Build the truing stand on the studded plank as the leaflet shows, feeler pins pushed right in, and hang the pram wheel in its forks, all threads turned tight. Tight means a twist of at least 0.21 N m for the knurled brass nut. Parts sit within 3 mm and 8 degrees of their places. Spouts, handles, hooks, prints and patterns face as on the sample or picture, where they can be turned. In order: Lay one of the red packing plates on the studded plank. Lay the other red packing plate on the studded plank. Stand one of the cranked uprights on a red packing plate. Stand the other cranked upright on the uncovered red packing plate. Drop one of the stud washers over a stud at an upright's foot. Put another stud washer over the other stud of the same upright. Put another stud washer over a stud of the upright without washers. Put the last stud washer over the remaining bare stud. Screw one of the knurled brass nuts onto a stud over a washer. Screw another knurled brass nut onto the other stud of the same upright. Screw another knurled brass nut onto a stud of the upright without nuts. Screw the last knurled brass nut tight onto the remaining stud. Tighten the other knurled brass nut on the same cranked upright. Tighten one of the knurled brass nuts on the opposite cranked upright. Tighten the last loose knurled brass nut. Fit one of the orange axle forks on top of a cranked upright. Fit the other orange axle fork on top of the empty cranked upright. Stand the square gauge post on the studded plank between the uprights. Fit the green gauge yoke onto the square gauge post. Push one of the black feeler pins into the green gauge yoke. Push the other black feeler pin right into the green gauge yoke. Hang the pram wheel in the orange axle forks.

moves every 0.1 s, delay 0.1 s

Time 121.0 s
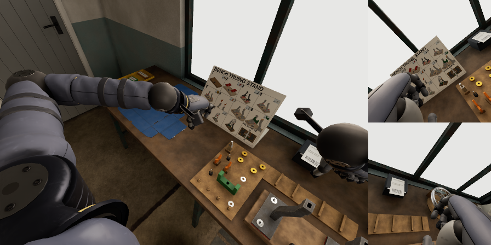C545 R595602305509600503597491523020t516523606i517571608m506544574r490540566l479539560e622534240 L515603355515598513427520435021t517478606i517428608m506457574r490460566l479461560e410557333 E534545

R461510536500505502500e466508547 L499498503
R462514535500505502500e465512543
R463520534500505502500e465518539
R467528530500505502500e466524534 L500500499
R472537525500505502500e468526528
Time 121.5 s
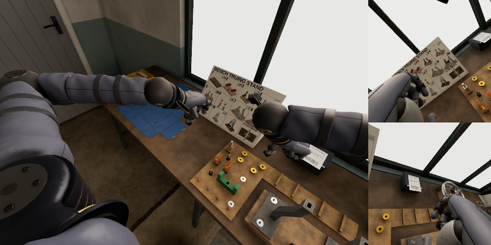C545 R574610324505600501599495513020t516523606i517572608m506544574r490540566l479539560e604540264 L514602357516598513426521436021t517478606i517428608m506457574r490460566l479461560e408556332 E534545

R480545518500505502500
R488550512500504502500
R495554506500504501500
R498555502501504501500e491550501
R500555500501503502500e494558495
